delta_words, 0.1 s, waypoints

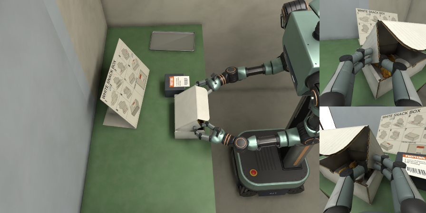R 109 1484 1069, -90 6 -44, -44 1 90, 0, tips 0 -8 146, 12 8 146, -12 8 146. L 104 1483 845, -88 6 47, 47 0 88, 0, tips 0 9 145, 12 -7 146, -12 -7 146. Base. Camera 2368, -5 83 55, 100 6 0

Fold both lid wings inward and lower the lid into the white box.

R down 3 ccw 1t500519489i500486495m500486494 L down 4 near 1 cw 1 open 1t500501500i500499500m500499500 B500500500
